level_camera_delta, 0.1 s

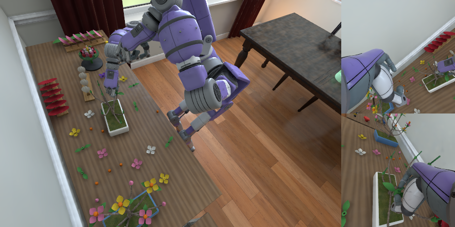R -220 751 614, 0 100 -5, -11 -5 -99, 9, tips 17 30 106, 17 65 108, 6 43 74, -10 40 66. L -86 416 495, 0 100 0, 90 0 43, 26, tips 16 -18 107, 16 -75 107, 6 -43 74, -10 -40 66. Base. Camera 923, 9 83 56, 99 -11 0

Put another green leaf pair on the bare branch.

R500490500500500500499t500500500i500500500m500500500r500500499 L503512495500503500501t500501500i500500500m500500500r500500500
